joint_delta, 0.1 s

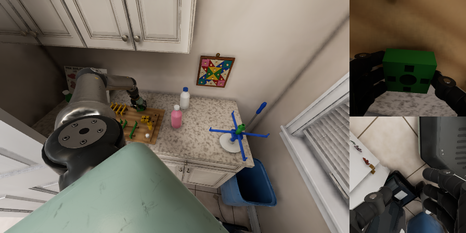R joints 12 29 -122 48 4 -17 26, 60 -326 559, -1 0 -100, 0 100 0, 40, tips 0 -30 145, 23 28 146, 0 28 146, -23 28 146. L joints 79 77 -122 57 -38 7 48, 418 787 967, 17 24 -95, -84 54 -1, 52, tips 0 36 144, 23 -34 146, 0 -34 146, -23 -34 146. Torso joints 940. Base. Head 45 48. Camera 109 58 1665, 47 47 -75, 70 -71 0

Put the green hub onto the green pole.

R500500500499501500500501t500500500i500500500m500500500r500500500 L577570531595437409462485t500463486i500520495m500521495r500521495 B500500500 E500500
